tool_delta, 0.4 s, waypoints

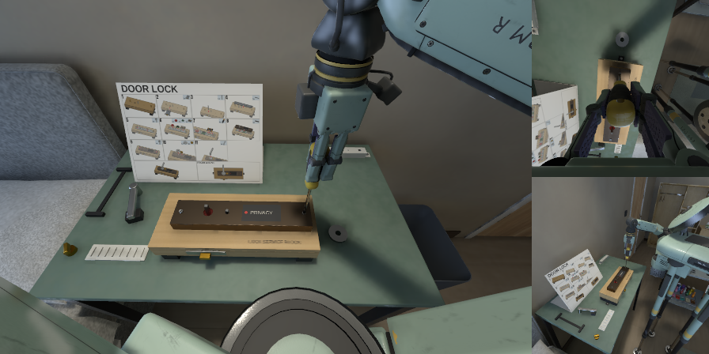R 88 256 262, 0 100 0, 11 0 -99, 31. Base. Head 22 48. Camera 533, 0 74 67, 100 0 0

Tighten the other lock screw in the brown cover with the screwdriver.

R500500495500500487469 B500500500 E499500
